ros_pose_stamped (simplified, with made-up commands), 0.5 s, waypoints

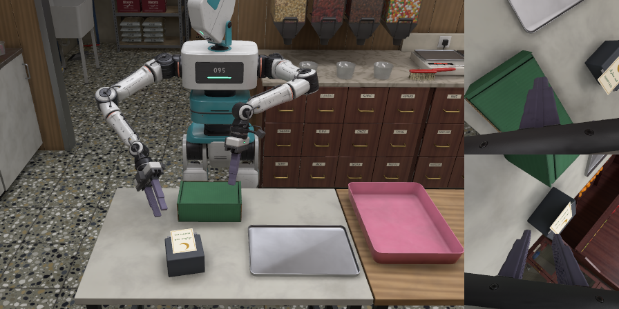R 688 -200 104, 79 38 -49, 23 55 80, 36. L 592 54 164, 34 -14 -93, 86 -34 37, 0. Base. Camera 1966 43 1072, -87 1 -50, 0 100 1
right_pose: {position: {x: 0.6879, y: -0.2000, z: 0.1036}, orientation: {x: 0.301, y: 0.808, z: 0.365, w: 0.351}}
right_gripper: {position: 0.0361}
left_pose: {position: {x: 0.5923, y: 0.0537, z: 0.1637}, orientation: {x: 0.813, y: 0.551, z: 0.105, w: 0.157}}
left_gripper: {position: 0.0000}
base: {forward: 0.0000, left: 0.0000, turn_left: 0.000}

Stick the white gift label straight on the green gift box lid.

right_pose: {position: {x: 0.7335, y: -0.1452, z: 0.0882}, orientation: {x: 0.419, y: 0.675, z: 0.516, w: 0.321}}
left_pose: {position: {x: 0.5922, y: 0.0537, z: 0.1638}, orientation: {x: 0.813, y: 0.550, z: 0.105, w: 0.157}}
